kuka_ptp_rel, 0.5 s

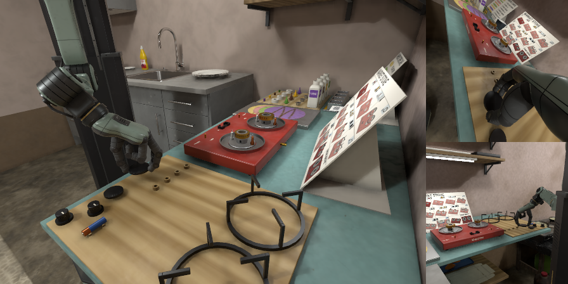R joints -9 -2 103 35 -90 -72, 435 179 59, 0 0 -100, 10 99 0, 51, tips 20 20 149, 31 90 150, 8 89 150, -13 51 68. Torso joints 755. Base. Camera 1005 258 373, -88 21 -43, 26 97 -4

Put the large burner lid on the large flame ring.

PTP_REL {A1 -18.44, A2 -4.02, A3 8.41, A4 -11.46, A5 12.47, A6 30.93}
GRIP(36.2)
